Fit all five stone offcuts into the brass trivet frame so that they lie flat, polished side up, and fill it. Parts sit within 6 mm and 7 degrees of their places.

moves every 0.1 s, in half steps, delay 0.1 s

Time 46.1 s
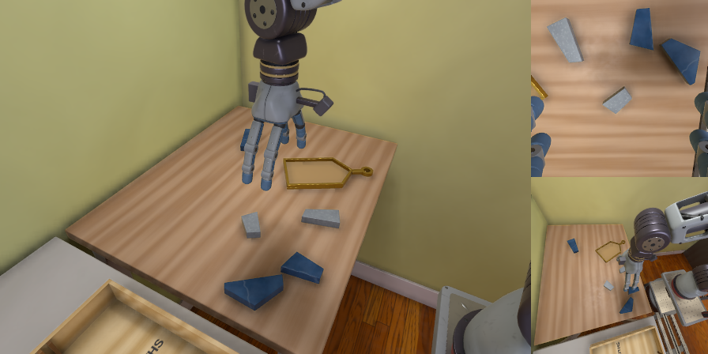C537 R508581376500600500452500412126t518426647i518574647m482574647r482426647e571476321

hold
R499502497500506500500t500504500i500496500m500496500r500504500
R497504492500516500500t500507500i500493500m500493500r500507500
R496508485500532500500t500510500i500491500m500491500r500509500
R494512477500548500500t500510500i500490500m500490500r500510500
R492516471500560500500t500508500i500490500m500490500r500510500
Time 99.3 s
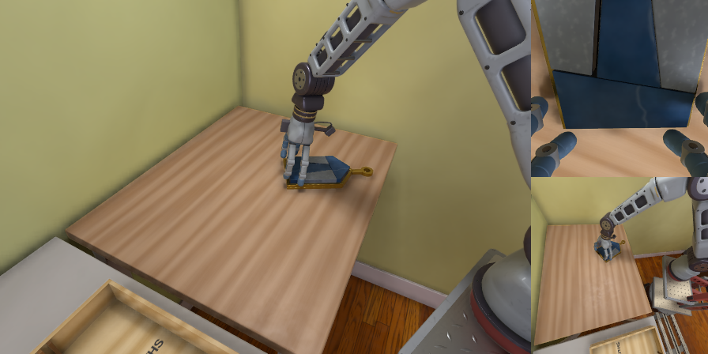C537 R521628439485599500504501400126t518428647i518574646m482556647r482443647e570500384

Rt500497499
Rt500499500
Rr500498500
hold
R500494500t500501500
R500484500t500502500
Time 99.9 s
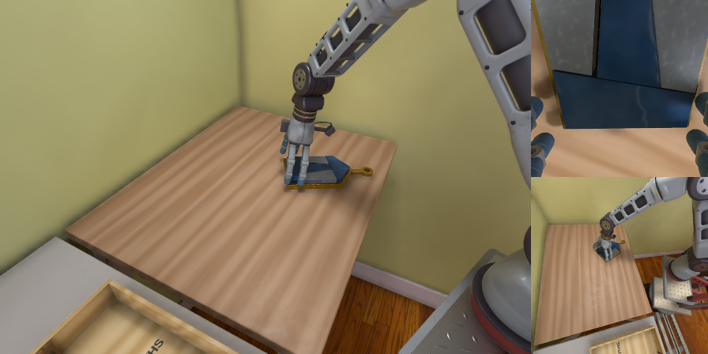C537 R521628439485599500504501400126t518426647i518574646m482571647r482429647e570500384

R502466501t500502500
R506448501t500502500
R522432500502500496500t500502500
R547422501499500493500
R570422504498500490500
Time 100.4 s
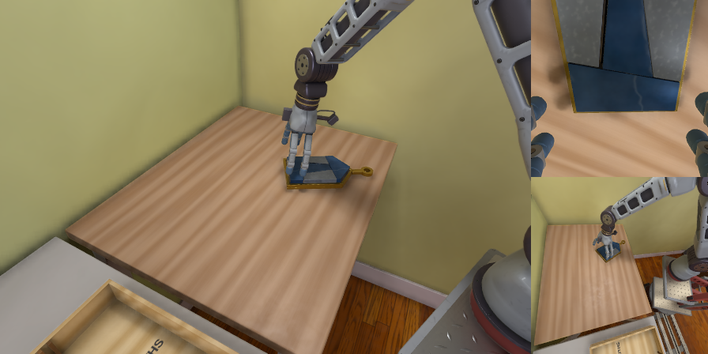C537 R525616439486599501504502400126t518429647i518574646m482571647r482429647e576493377

R587428505499500488500
R592434504500500487500
R590438503498500486500
R575448502497500487500
R555462503500500491500
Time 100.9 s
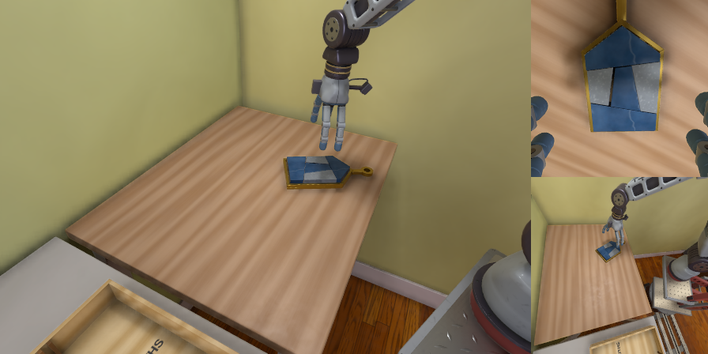C537 R547598439496600500503500400126t518430647i518574646m482571647r482429647e588484369

R532478503501500494500
hold
R502498501
hold
hold
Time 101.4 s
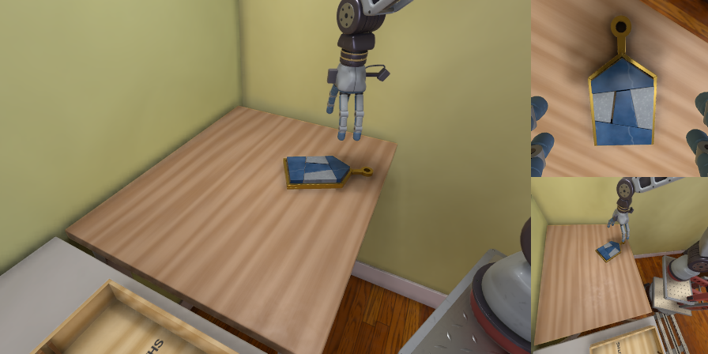C537 R553594440500600500503500400126t518430647i518574646m482571647r482429647e590483368

hold
hold
R500500500
Ri500499500
Ri500498500
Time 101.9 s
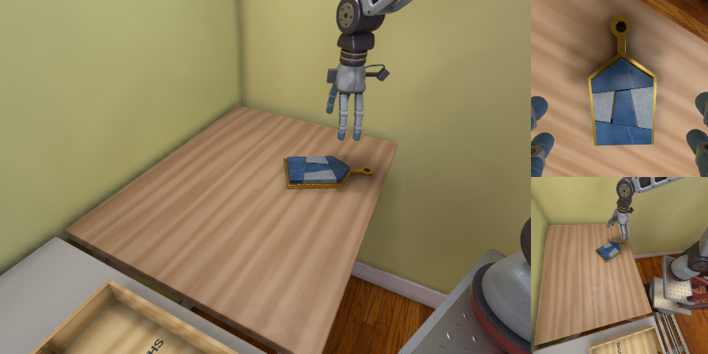C537 R553594440500600500504500400126t518430647i518574646m482571647r482429647e590483368

Ri500498500
